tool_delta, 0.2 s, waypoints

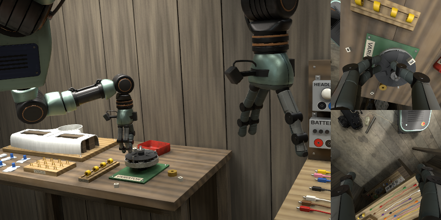R 172 202 671, 0 100 0, -39 0 92, 126, tips 0 -75 146, 12 74 147, -12 74 147. L -165 422 1391, -1 100 0, 26 0 97, 18, tips 0 18 145, 12 -18 146, -12 -17 146. Base. Camera 1323, -1 21 98, 100 7 0

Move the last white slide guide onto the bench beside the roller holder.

R500499500 L499545499499499529500t500500500i500500500m500500500 B500500500
